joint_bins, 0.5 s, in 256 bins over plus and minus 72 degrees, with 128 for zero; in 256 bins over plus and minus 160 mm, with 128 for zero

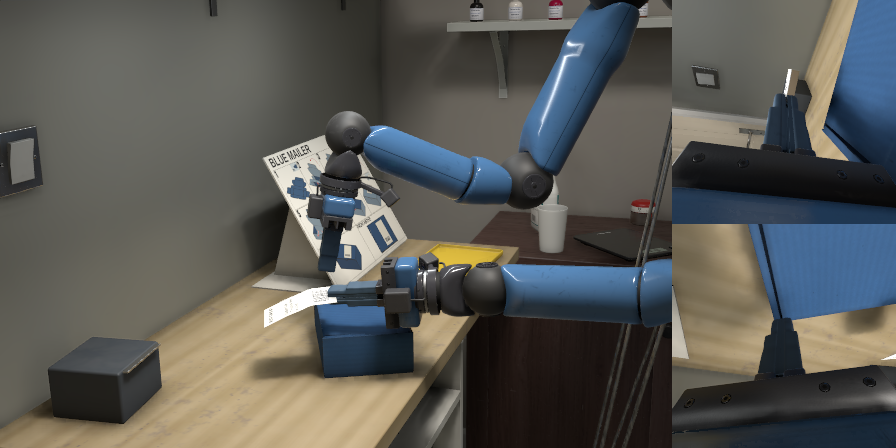R joints -14 20 94 -1 -103 3, 571 -97 118, 19 4 -98, -18 98 0, 0. L joints -25 -14 98 86 19 6, 540 79 123, 99 -11 -7, -7 -1 -100, 0. Torso joints 744. Base. Camera 426 1293 541, 9 -97 -25, -100 -8 -3

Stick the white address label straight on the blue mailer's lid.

128 128 128 128 128 128 0 83 128 122 130 174 133 0 128 128 128 128
